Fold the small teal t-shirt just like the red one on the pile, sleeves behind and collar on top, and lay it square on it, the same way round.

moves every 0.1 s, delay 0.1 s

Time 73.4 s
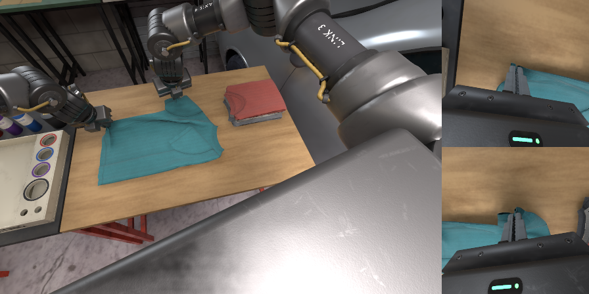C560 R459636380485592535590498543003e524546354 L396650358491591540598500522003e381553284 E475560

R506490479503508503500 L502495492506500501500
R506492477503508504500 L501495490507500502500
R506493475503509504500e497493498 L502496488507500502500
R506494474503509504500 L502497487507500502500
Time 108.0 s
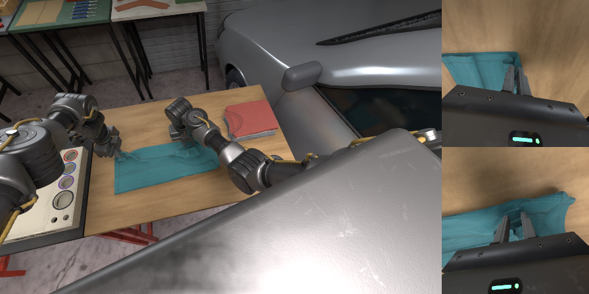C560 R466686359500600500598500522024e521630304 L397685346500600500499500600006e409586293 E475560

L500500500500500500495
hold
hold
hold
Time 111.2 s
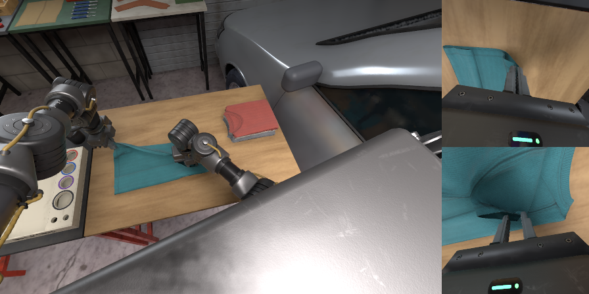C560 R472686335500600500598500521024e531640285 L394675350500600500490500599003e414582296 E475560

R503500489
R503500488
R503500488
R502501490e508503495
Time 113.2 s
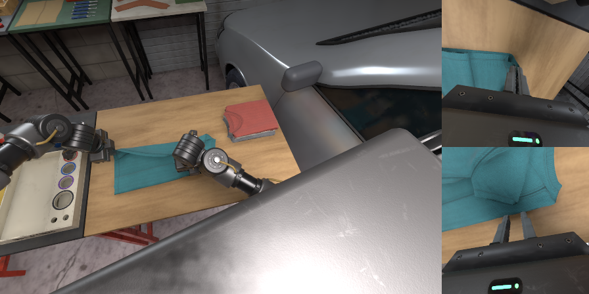C560 R477677327495598520598501522024e549643285 L393678344492594534480465592003e375593265 E475560

R508485508508500502500 L502506491514500503500
R508485509509500502500 L501507492514500503500
R508486509509500502500 L501507492513500503500
R507486509507500501500 L501506493511500502500
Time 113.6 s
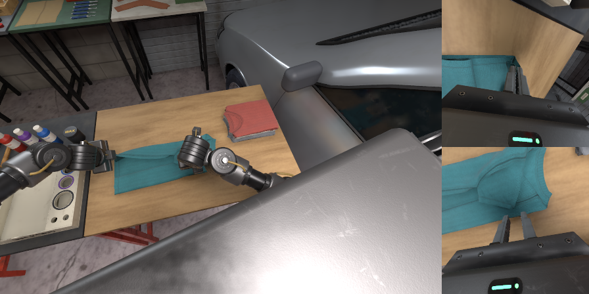C560 R479672330493595530598501522024e554643290 L393680341489587549481450585003e370597256 E475560

R508487510506500501500 L501507493510500502500
R508487511505500501500 L500507494509500502500
R508488512505500501500 L500508494508500502500
R508487514505500501500 L501507494508500502500
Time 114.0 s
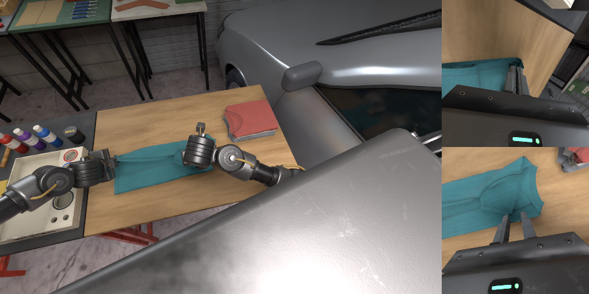C560 R483666334491592539598500522024e560641296 L393683338486578561483438576003e368602246 E475560

R508488514506500501500 L501507495508500502500
R507490512505500501500 L501506495506500501500
R505493509503500501500 L499504497505500501500
hold
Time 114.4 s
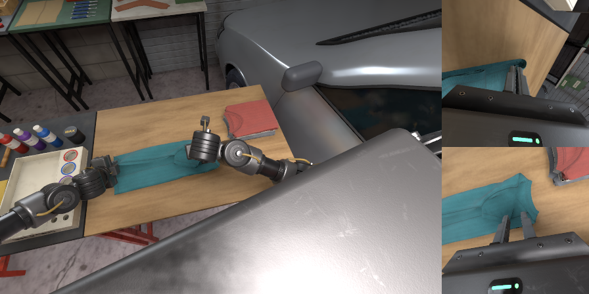C560 R485662339490589545598500522024e563639300 L394686336484572568484431570003e368605243 E475560

R501499502 L500501499
hold
hold
L500500500500500500510
L500500500500500500507
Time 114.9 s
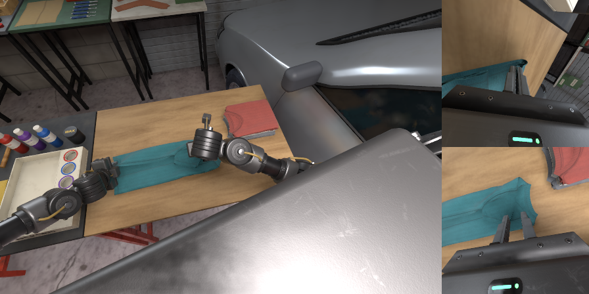C560 R486661340489588546598501522024e563639300 L394686336484571569484429569003e369605242 E475560

hold
hold
L500499500500500500509
hold
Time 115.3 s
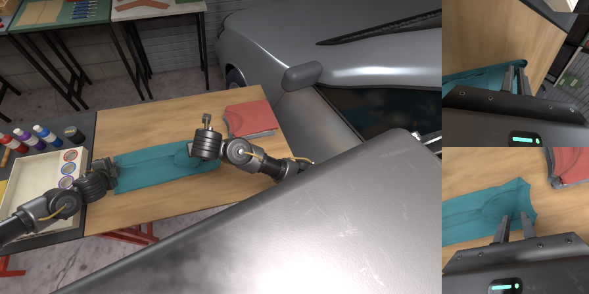C560 R486661340489588546598500522024e563639300 L394686336484571569484429569009e369605242 E475560

hold
L500500500
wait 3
L500499497
L499497492
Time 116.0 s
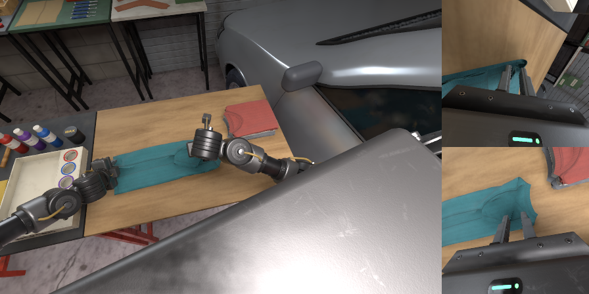C560 R486661340489588546598500522024e563639300 L394686336484571569484429569018e369605242 E475560

L497494486499500500500
L496489482497501499500
L495484482494500498500
L495479484491500498500
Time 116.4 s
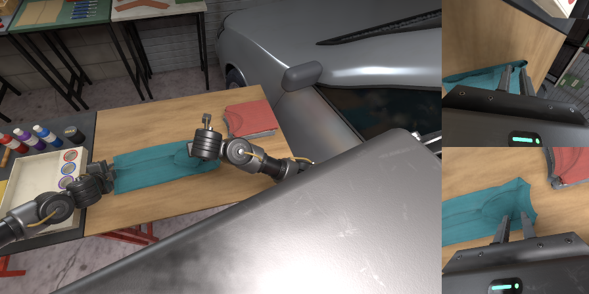C560 R486661340489588546598500522024e563639300 L392682329485574566484432572018e364601238 E475560

L496477487489502499500
L497477488488504500500e489476507
L499479489489508502500e490475510
L499480489490512504500e492478509
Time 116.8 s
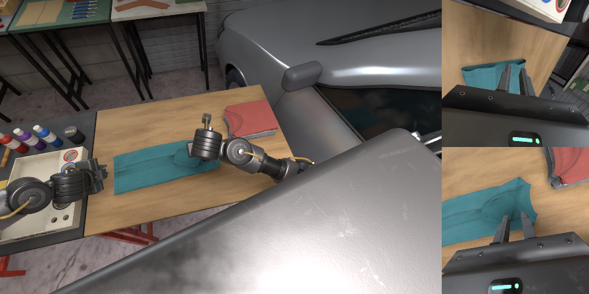C560 R486662340489588546598501522024e563639300 L391675325488581557486442580018e360595238 E475560

L500481489491515506500e493480507
L501482490492515506500
L501483490492515506500
L501483490491515506500
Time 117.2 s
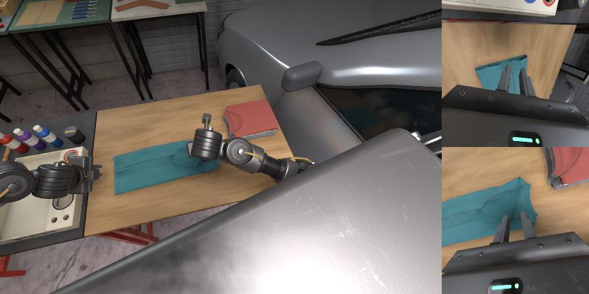C560 R486662340489588546598500522024e563639300 L391667320492587548509452587018e357585241 E475560

L501483491491516507500
L502484492492516507500
L503486493492516506500
L504486493492515506500
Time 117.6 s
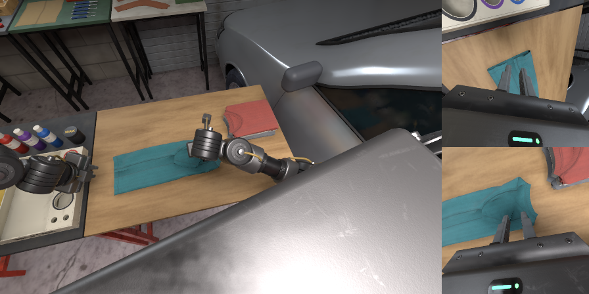C560 R486662340489588546598500522024e563639300 L392661317493591541529462588018e356580244 E475560

L503489494493513506500
L503492495494510505500
L502495497496507503500
hold
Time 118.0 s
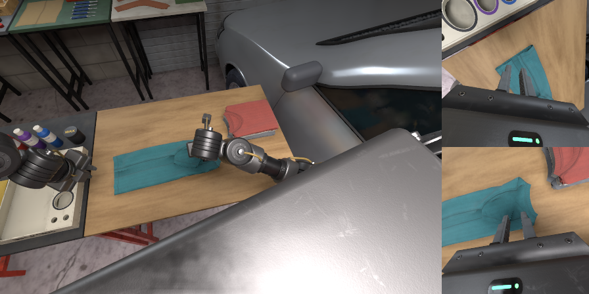C560 R486662340489588546598500522024e563639300 L393657315492594534547474584018e357575249 E475560

hold
hold
R500500500501500500500
R497499501501500501500
R490497503502499503500
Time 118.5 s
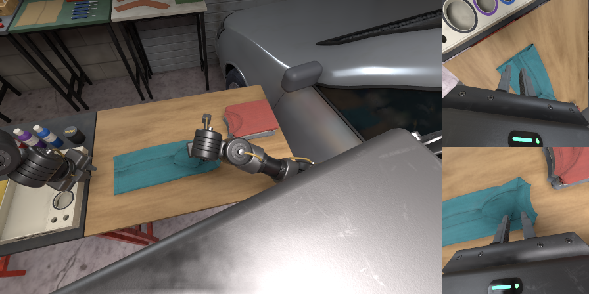C560 R486662340489588546598500522024e564639301 L393657315493594533548474584018e357575249 E475560

R479494505503499506500
R467490508505498509500
R456487509506497512500
R447484509506495515500
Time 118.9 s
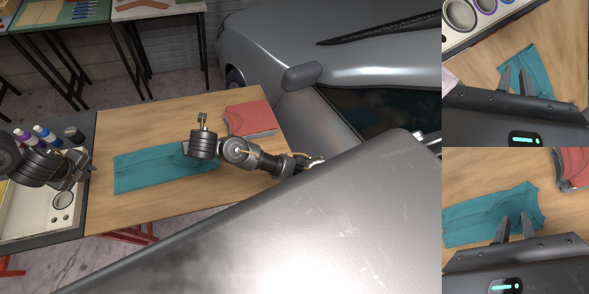C560 R478660342483585549597506523024e561637305 L393657315493594534547474584018e357575249 E475560

R439481507506493517500
R433479503504492519500
R431478498502490520500e471475534
R430479493499488520500e469469537
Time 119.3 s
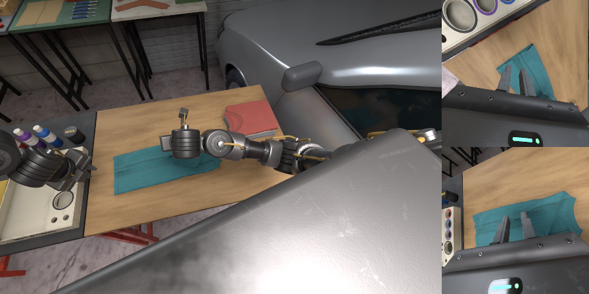C560 R456653345461575554592524532024e552631317 L393657315493594533547474584018e357575249 E475560

R435482489496487517500e469462540
R441487486492486514500e468459536
R451492485489486510500e469453536
R463498488487487505500e470447535
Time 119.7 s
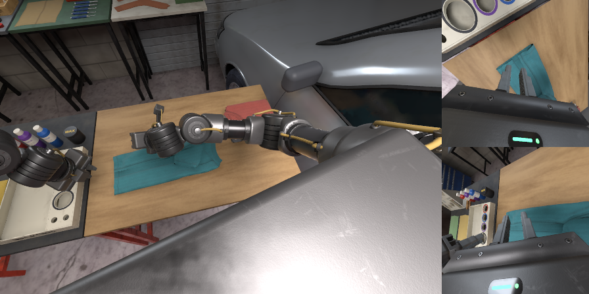C560 R428645341435564540575548545024e537612335 L393657315493594533547474584018e357575249 E475560

R476504492485489498500e470442532
R490510499484492491500e471438528
R506514508483495484500e471436523
R522516518484499478500e473435518
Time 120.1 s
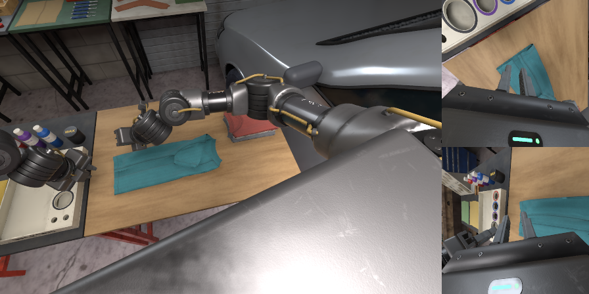C560 R419647338432571521571554545024e528595344 L393657315493594534547474584018e357575249 E475560

R537513529486504474500e473437512
R547505536489509471500e476441506
R553495539491513471500e478446502
R554485539493516472500e478451498
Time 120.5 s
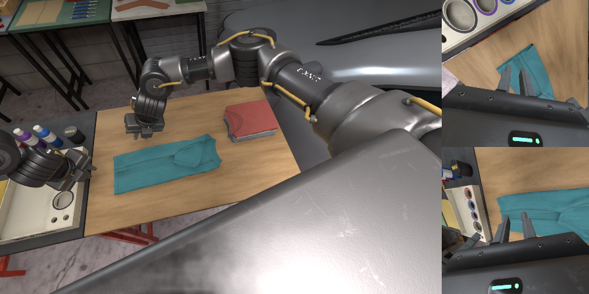C560 R431652348459591507587537533024e519571349 L393657315493594533547474584018e357575249 E475560

R552478537495519475500e481456496
R546472532497520479500e484460495
R538470525498518483500e487467493
R531472519499516486500e488474493
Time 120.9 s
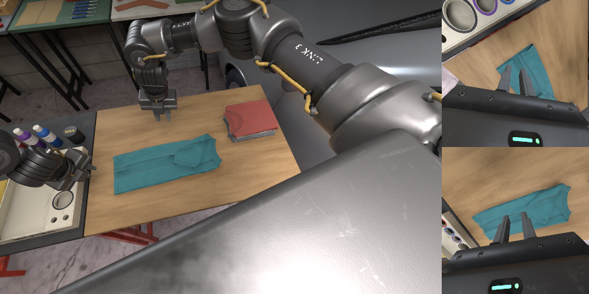C560 R453643364496600505600504505024e511550348 L393657315493594533547474584018e357575249 E475560

R523477514500513490500e492482495
R514484509500509494500e495487496
R507491504500505497500
hold
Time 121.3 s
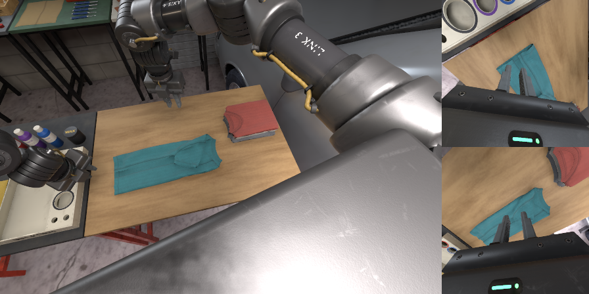C560 R461634370508600504599492488024e509544347 L393656315493594534547474584018e357575249 E475560

hold
hold
hold
hold
R499500500500500500520 L502501499500504501526
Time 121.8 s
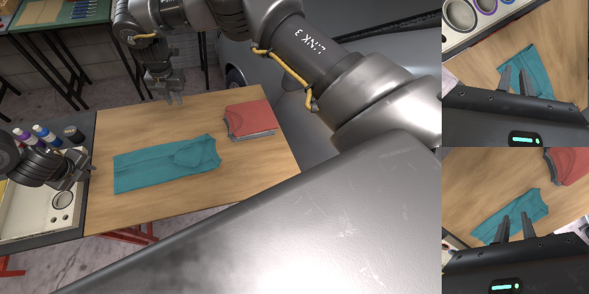C560 R462633369509600504599492488024e509544346 L393656315493594534547474584018e357574249 E475560

R498501500 L504502498499508502500
R497501500e494497496 L506503497499513503500
R495501500e491496494 L508503497499516504500
R495500500 L508504496499518504500
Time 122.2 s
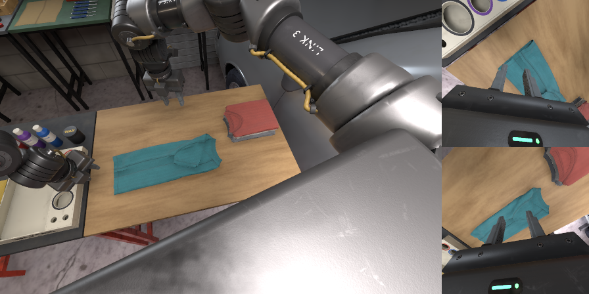C560 R461634369509599504599491488044e508544346 L394657314494594533558476578041e357575249 E475560

R495501499 L508504496499519505500
R495502500 L508504495499519505500
R495501500 L509504496499519505500
R495501500 L509504496499519504500
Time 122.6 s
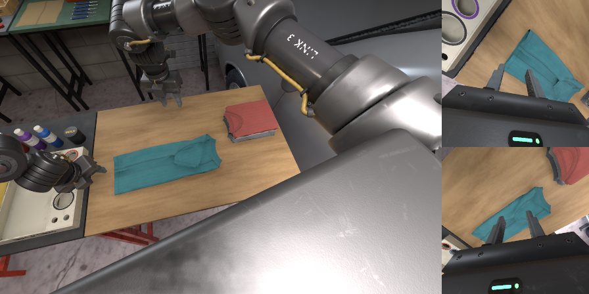C560 R458635369509599504599491488044e505545344 L398659313496594533577482561044e357576249 E475560

R495501500 L508504496499519504500e500498502
R494501500 L508504495499518505500
R495501500 L508504496499518505500
R496500500 L507503497499515504500
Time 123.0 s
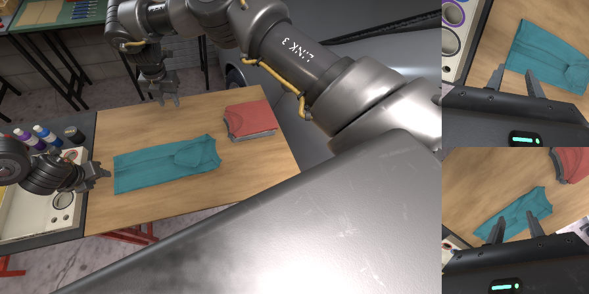C560 R456635369509600504599492488044e502545342 L401661311499595533592489536044e357575250 E475560

R498501500 L505502497499511502500
L503501498500506501500
hold
hold
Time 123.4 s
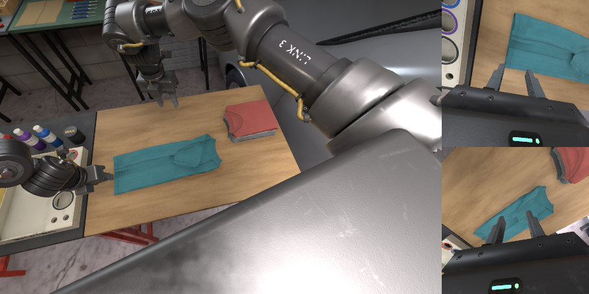C560 R455636369509599504599491488044e501546341 L403662310500595532596491527044e357575250 E475560

R500499500 L500500500500500500500
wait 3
R500502500 L501499500
R500505500e498504498 Le500500502
R500508500e498508498 Le499502502
R500511500e499512499 L500499500e498504502
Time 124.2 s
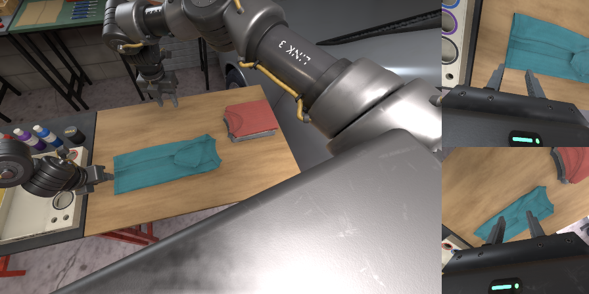C560 R455636370509599504599491488044e501546341 L403661310500595532596491527044e357575251 E475560

R500514500e500515500 Le498505502
R500517500e500517500 Le498505502
R500518500e499519499 Le498506503
R501521500e499521499 Le498507503
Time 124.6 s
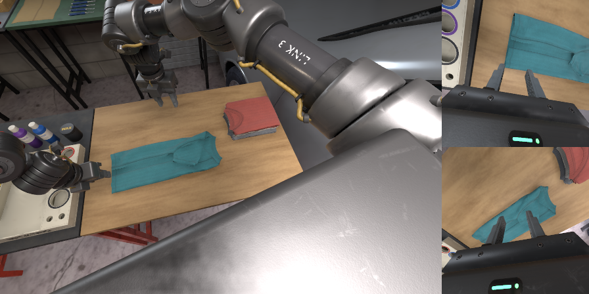C560 R455636370509599504599491488044e501547341 L403655310500595532596491526044e356571251 E475560

R501522499e500523500 Le498508503
R500523500e500523500 Le498507503
R500523500e499523499 Le499508503
R500523500e499523499 Le499507502
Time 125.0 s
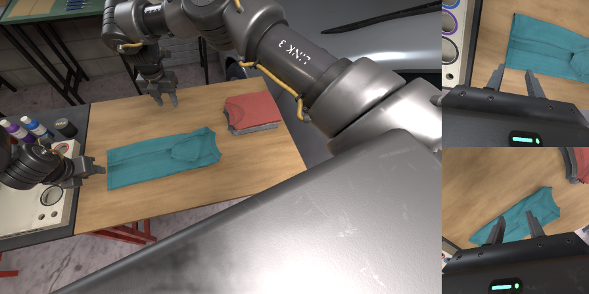C560 R455635369509599504599491488044e501545341 L403646310500595532596491527044e356565252 E475560

R500521500e499522499 Le499507502
R500520500e499521500 L500500500e499506502
R501519499e500519500 Le499507502
R501516500e500517500 Le499506502
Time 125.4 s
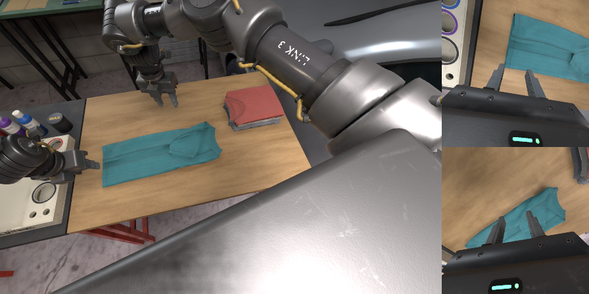C560 R455636370509599504599491488044e501546341 L403638310500595532596491527044e355560252 E475560

R501513500e500514500 L500501500e500504502
R500509500500500500500e499510499 Le500503501
R500507499
hold
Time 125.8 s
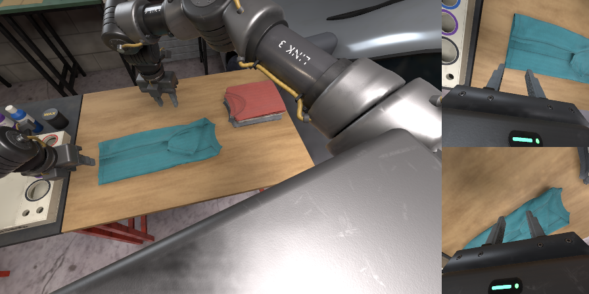C560 R455635369509599504599491488044e501546341 L402632310500595532596491527044e355556252 E475560

hold
hold
hold
L501500501
L502500501 B500500502
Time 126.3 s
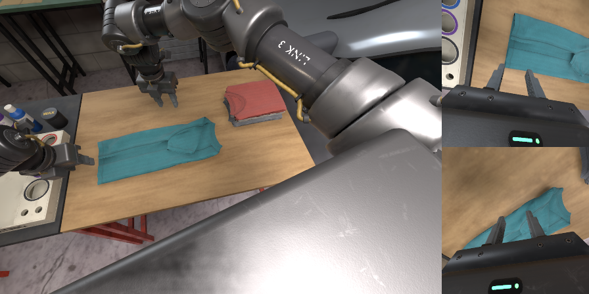C560 R455636369509599504599491488044e501546341 L402632310500595532596491527044e355555252 E475560

R498500500500499500500 L502500501500501500500 B501500504
R496500499 L502500500 B501500507
R494500498500499500500 L503500501 B502500509
R494500497500499500500 L504500502500501500500 B502500511
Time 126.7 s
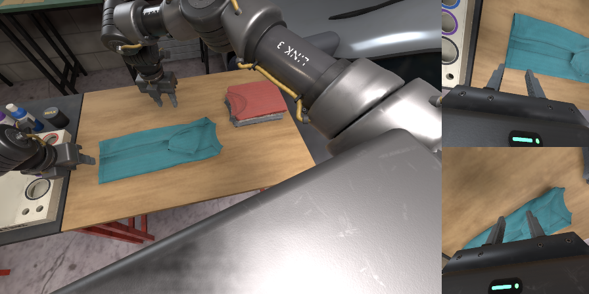C560 R454636369509599504599491488044e500546340 L403632310500595532596491526044e355555253 E475560

R494500497 L506500503 B502500513
R495500498500499500500 L508500505500502500500 B502500515
R495500498500499500500 L510500506500503500500 B503500517
R495500498500498500500 L511500507500503500500 B504500518
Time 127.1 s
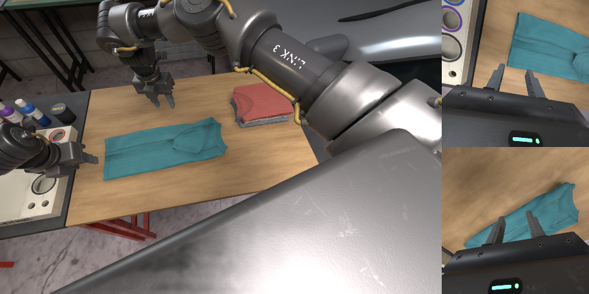C560 R452636368509599504599491489044e498547338 L405632311501595532597491524044e356556255 E475560

R495501498 L511501508500503500500 B504500520
R496500499 L513500509500504500500 B503500521
R497500499 L514500509500504500500 B503500522
R497499498 L516499509500504500500 B504500523
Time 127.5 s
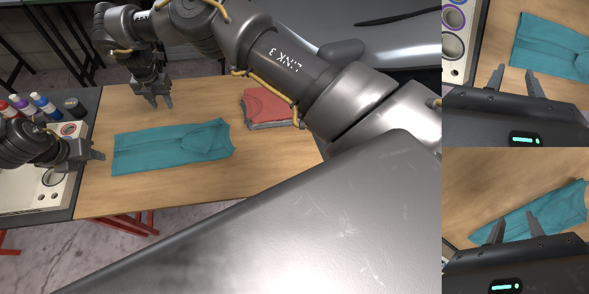C560 R450636367509599504599491491044e495547336 L411632315503595532598491519044e360556260 E475560

R497500498500499500500 L518500510500504500500 B505500524
R497500499 L518500511500505500500 B505500525
L518501511500505500500 B504500525
R499500500 L519500510500505500500 B504500526
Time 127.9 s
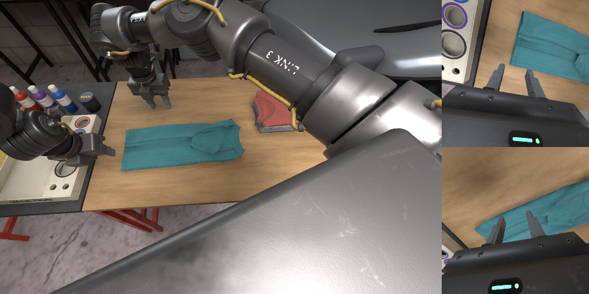C560 R449636367509599504599491492044e494547336 L416632319504595532599491514044e363556266 E475560

L520499510500505500500 B504500525
L520499510500505500500 B505500525
L521500511500505500500 B505500524
R501500501 L520501511500505500500 B504500524
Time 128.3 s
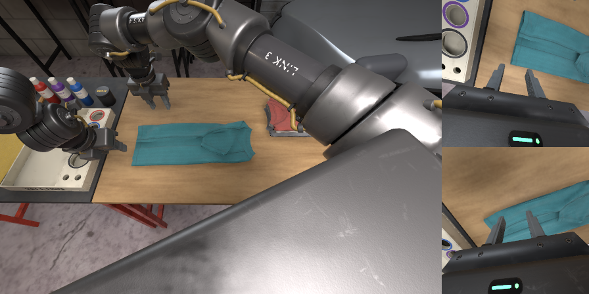C560 R449636367509599504599491492044e494548336 L424632323506595531599491507044e368557272 E475560

L520500510500505500500 B504500523
R502499500 L520499509500505500500 B504500522
R503499500 L520499508500505500500 B504500521
R503500501500501500500 L518500508500504500500 B503500519
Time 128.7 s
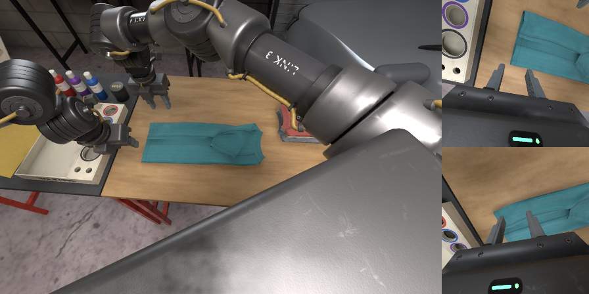C560 R449636367509599504599491492044e494547336 L433632327508595530600491499044e375557279 E475560

R504500501 L518500508500504500500 B503500517
R504500501 L517500507501504500500 B503500516
R505500502500501500500 L515500506501504500500e510496509 B502500514
R504500502 L514500505500504500500e509498508 B502500512
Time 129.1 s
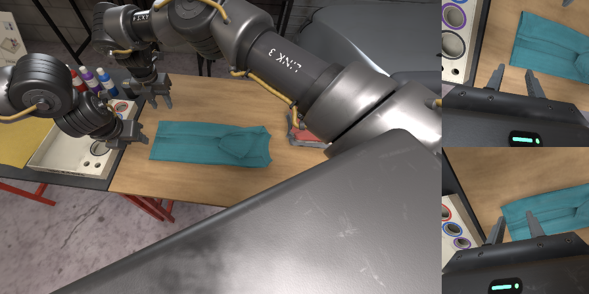C560 R451636368509599504599491491044e496547337 L439632330510595530599491495044e379557283 E475560

R505500501500501500500 L512499505500503500500e508498507 B502500509
R505499502 L511499505500502500500 B502500508
R506500502500501500500 L509500504500502500500 B501500506
R506500502 L507500503
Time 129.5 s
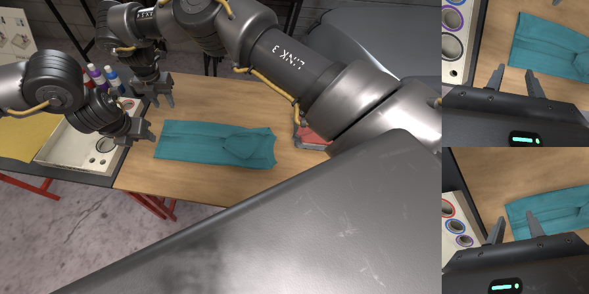C560 R453636369509599504599491490044e498546339 L444632332511595530599491490044e383556286 E475560

R506500501500501500500 L506500502500502500500
R506500501500501500500 L505500502
R505500501500501500500 L503500502
R503500501 L502500501
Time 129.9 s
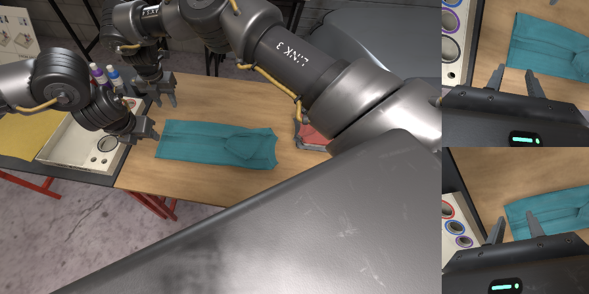C560 R455636369509599504599491489044e500546341 L446632333512595529599491488044e385556287 E475560

hold
hold
hold
R498504499 L500507500499500500500e501497501
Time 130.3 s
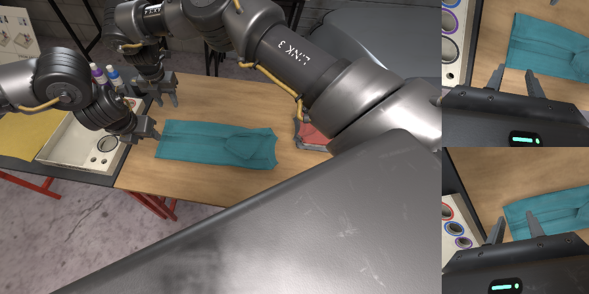C560 R455636369509599504599491488044e501546341 L447632333512595529599491488044e385556287 E475560

R495510497 L500515501e503498502
R491518496499500500500 L500524502498501500500e503506502
R489523496 L500530502497501500500
R490528496499501500500 L500534502496501500500
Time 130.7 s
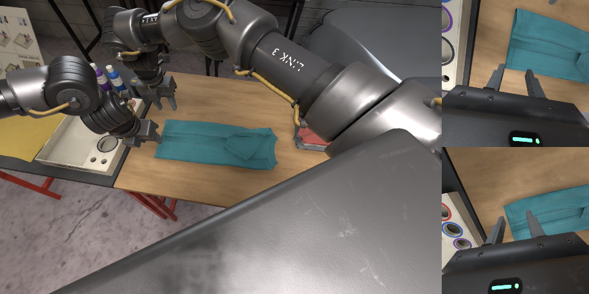C560 R453640368509599503599491488044e498549339 L446638334512595527599491488044e386556288 E475560

R493529496 L500535501496500500500
R497531497 L500534500
R499531498500500500500 L500532499499500500500
R499527499 L500527499
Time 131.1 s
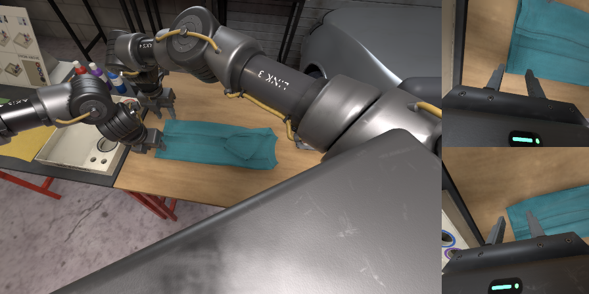C560 R451652367510600502599491487044e493559334 L446652334512597523599491488044e388565289 E475560

R499521500 L500519500
R499511500 L500510500
hold
hold
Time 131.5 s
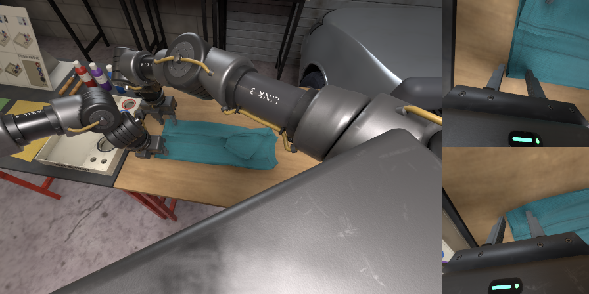C560 R451659367510599502599491487044e490567330 L447659334512597523599490487044e389571288 E475560

hold
hold
R500501500 L500500500
R501503500 L501502501
R501505500 L501504501
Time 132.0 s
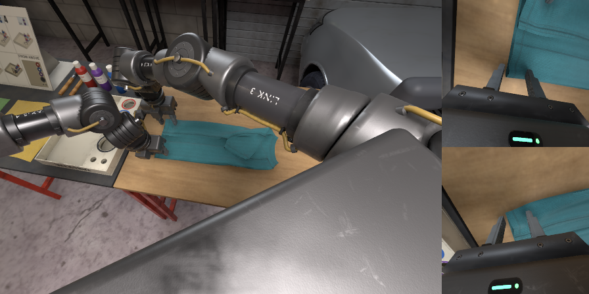C560 R450659367510600502599491487044e490567330 L447659334512597523599491488044e389571288 E475560

R501506500 L501505501
R501505500 L501505501
R501505500 L501504501
R501504500
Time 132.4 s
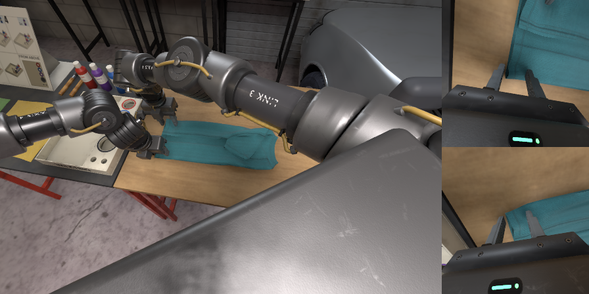C560 R450660368509600503599491487044e490568330 L447660335512597523599491488045e390572289 E475560

hold
hold
hold
R501503499 L500503500
hold
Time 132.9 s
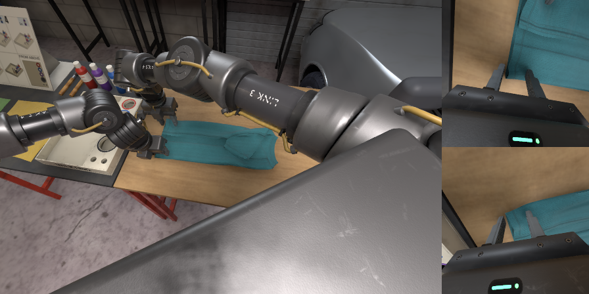C560 R450660368509600503599491487044e490568330 L447660335511597523599492488045e390572289 E475560

hold
hold
L501503501500500500500
R501504500500500501500 L501503501500500501500
R501504500500500502500 L501503501500500502500
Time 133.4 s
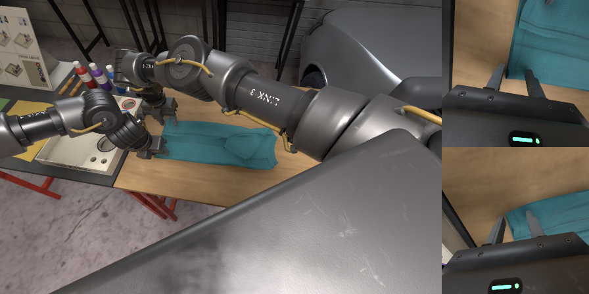C560 R450660367509600503599491487044e490568330 L447660335511597523599492488044e390572289 E475560

hold
R501503500499500500496 L501503500500500500496
R502503499 L501503500
R503503499500500499492 L502503500500500499492
